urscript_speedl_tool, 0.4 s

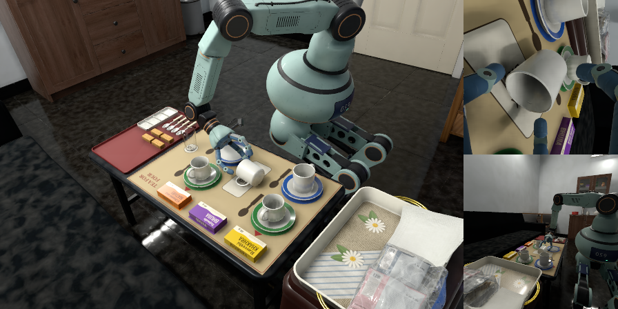R -24 747 914, 60 48 -64, -32 -59 -74, 88, tips 0 -52 147, 45 26 146, -45 26 147. Base. Camera 1240, -5 62 79, 100 8 0

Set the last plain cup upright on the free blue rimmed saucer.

speedl(in_tool([0.001, -0.002, 0.055, 0.00, 0.00, 0.00]), a=5)
rq_move(97)
set_thumb([0.000, 0.000, 0.000])
set_index([0.000, 0.000, 0.000])
set_middle([0.000, 0.000, 0.000])
set_base([0.000, 0.000, 0.000])
